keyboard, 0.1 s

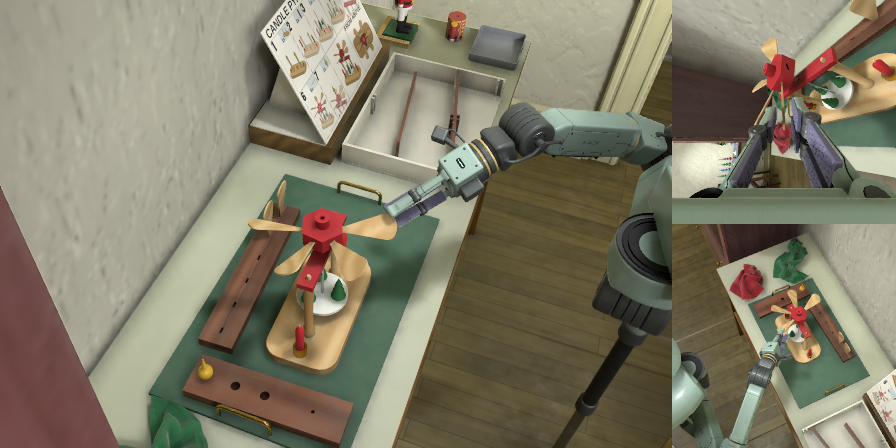R 125 862 800, -84 40 -37, 20 86 48, 19. Base. Camera 1910, 2 75 66, 100 -3 0

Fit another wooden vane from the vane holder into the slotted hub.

> r2 w9 k1 e1 l3
